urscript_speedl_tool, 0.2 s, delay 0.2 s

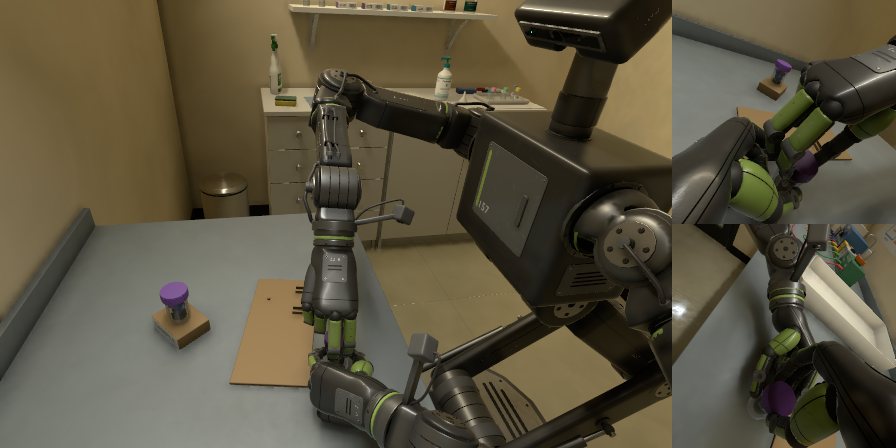R 25 449 401, -2 100 1, 1 1 -100, 32, tips 15 24 124, 24 71 125, 6 71 125, -10 42 56, -22 42 51. L 25 480 394, 1 46 89, 100 1 -2, 17, tips 16 -25 124, 15 -69 125, 7 -45 63, -10 -43 56, -22 -42 51. Base. Camera 1272, 2 53 85, 100 -5 0

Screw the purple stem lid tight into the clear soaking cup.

speedl(in_tool([0.001, 0.001, -0.004, 0.00, 0.01, 1.55]), a=5) # right
rq_move(211) # right
set_thumb([0.000, 0.000, 0.000]) # right
set_index([0.000, 0.000, 0.000]) # right
set_middle([0.000, 0.000, 0.000]) # right
set_ring([0.000, 0.000, 0.000]) # right
set_little([0.000, 0.000, 0.000]) # right
speedl(in_tool([0.001, 0.002, -0.001, 0.00, 0.00, 0.00]), a=5) # left
rq_move(250) # left
set_thumb([-0.002, 0.005, 0.000]) # left
set_index([0.000, 0.000, 0.000]) # left
set_middle([0.000, 0.000, 0.000]) # left
set_ring([0.000, 0.000, 0.000]) # left
set_little([0.000, 0.000, 0.000]) # left
set_base([0.000, 0.000, 0.00])
